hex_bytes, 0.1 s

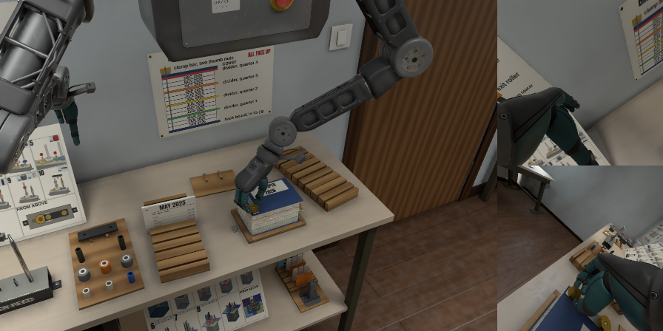R 9 803 859, -1 100 2, -82 1 -58, 15, tips 13 31 124, 24 63 125, 6 58 124, -10 42 57. L -464 620 957, 0 100 0, 39 0 -92, 96, tips 15 12 123, 21 -106 124, 4 -106 125, -13 -107 122. Base. Camera 915, 0 61 79, 100 0 0

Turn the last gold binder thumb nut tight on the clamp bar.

7FB8027F88118069F6FFF80080080080080080080080080080080D7F6800800800800800800000800800800800800800800800800800800800800800800
